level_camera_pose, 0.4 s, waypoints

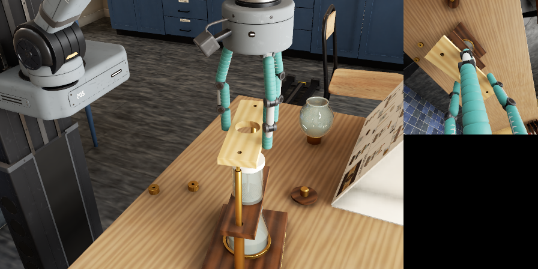R 67 353 595, -1 100 -1, 97 1 -26, 81. Camera 638, -3 52 85, 100 6 0
R517588399499600499597501474081

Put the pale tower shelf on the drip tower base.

R517590399499600500597501474071
